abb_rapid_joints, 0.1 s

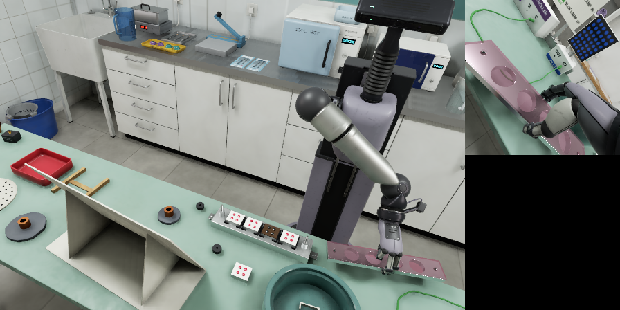R joints 121 1 60 106 73 54 -81, 443 149 59, 0 0 -100, 97 26 0, 49, tips 12 6 105, 20 68 106, 5 68 105, -8 36 47. Torso joints 728. Base. Camera 1072 -44 765, -74 -30 -61, -42 91 5
MoveAbsJ [121.4,0.7,59.9,105.5,72.7,54.3,-80.8], vmax, fine, tool0;
g_MoveTo 48.9;
Set_thumb [12.4,6.3,104.5];
Set_index [19.5,67.7,105.5];
Set_middle [5.2,67.9,105.3];
Set_ring [-8.3,35.8,47.2];
Set_torso [728.4];
Set_base [0.0,0.0,0.0];

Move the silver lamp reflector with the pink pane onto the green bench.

MoveAbsJ [117.7,-1.4,56.6,104.9,66.8,52.9,-75.9], vmax, fine, tool0;
g_MoveTo 34.4;
Set_thumb [13.0,24.3,102.6];
Set_index [18.8,58.5,104.6];
Set_middle [5.0,59.2,103.4];
Set_ring [-8.2,35.4,47.5];
Set_base [0.1,0.0,0.0];
